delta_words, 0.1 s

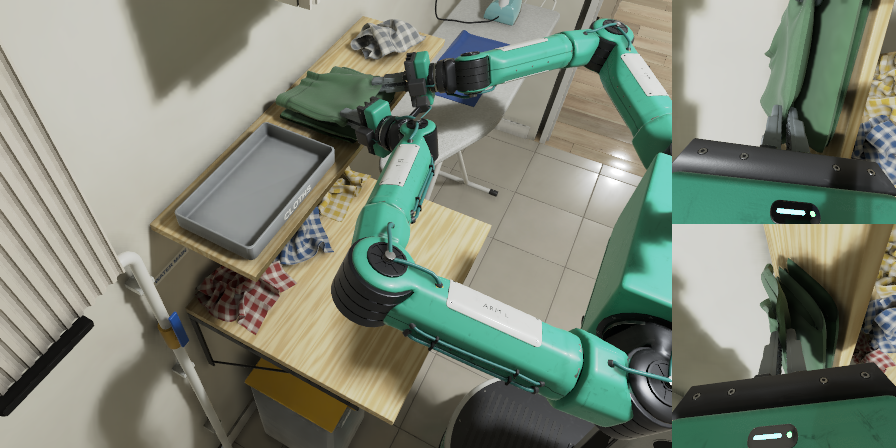R 90 746 1032, -94 28 20, 25 95 -16, 7. L 19 744 917, -63 28 72, 25 96 -15, 7. Base. Camera 1110, -1 77 64, 100 1 0

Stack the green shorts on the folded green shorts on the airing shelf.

R right 9 down 4 near 6 tipaway 0 close 3 L right 10 down 5 near 5 tipaway 0 close 3 B500500500
